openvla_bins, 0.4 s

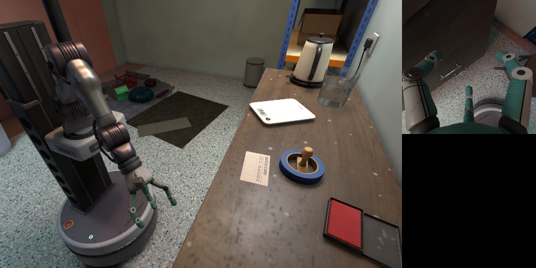R -123 207 565, 48 88 6, -87 46 18, 94, tips 0 -55 123, 47 27 123, -46 27 123. Camera 654, -1 -80 -60

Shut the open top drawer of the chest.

done
